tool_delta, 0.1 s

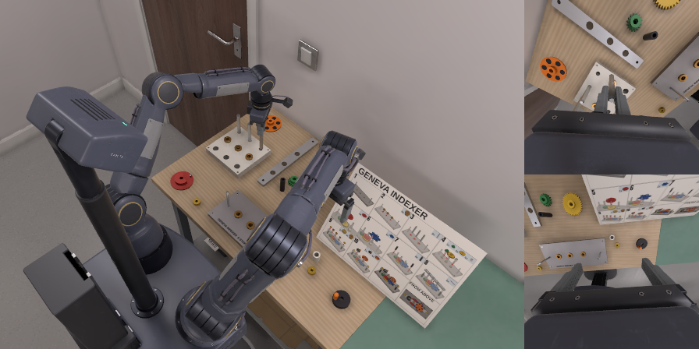R 174 981 664, 0 100 0, 69 0 -72, 110. L 1 1112 1059, 0 100 0, -28 0 -96, 12. Base. Camera 1292, 0 79 61, 100 0 0

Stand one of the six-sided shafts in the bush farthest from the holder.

R500500500 L519553499500500500488 B500500500
